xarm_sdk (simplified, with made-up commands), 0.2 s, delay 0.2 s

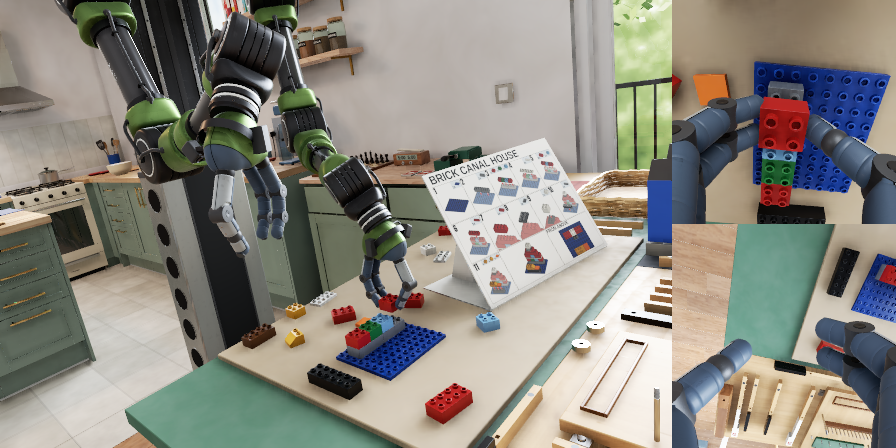R 600 -320 316, 0 0 -100, -33 94 0, 45, tips 0 -32 145, 12 30 146, -12 31 146. L 537 -14 82, -4 0 -100, 100 -3 -4, 25, tips 0 21 144, 12 -21 146, -12 -22 146. Base. Camera 1103 -653 467, -70 66 -25, 71 69 -17
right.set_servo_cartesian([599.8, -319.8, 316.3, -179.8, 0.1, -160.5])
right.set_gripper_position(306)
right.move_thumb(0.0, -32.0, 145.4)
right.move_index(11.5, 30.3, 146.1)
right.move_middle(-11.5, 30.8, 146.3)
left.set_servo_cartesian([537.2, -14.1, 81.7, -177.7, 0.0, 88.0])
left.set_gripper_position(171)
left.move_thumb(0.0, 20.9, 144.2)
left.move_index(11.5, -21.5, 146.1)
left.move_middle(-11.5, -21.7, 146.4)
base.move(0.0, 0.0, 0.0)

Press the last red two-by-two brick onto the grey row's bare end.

right.set_servo_cartesian([600.0, -320.0, 316.2, -179.8, 0.0, -160.5])
right.move_thumb(0.0, -31.7, 144.7)
right.move_middle(-11.5, 31.0, 146.3)
left.set_servo_cartesian([536.8, -14.7, 67.4, -178.3, 0.2, 88.5])
left.set_gripper_position(70)
left.move_thumb(0.0, -1.4, 134.3)
left.move_index(11.5, -1.4, 139.1)
left.move_middle(-11.5, -0.7, 138.4)
base.move(-0.1, -0.1, 0.0)
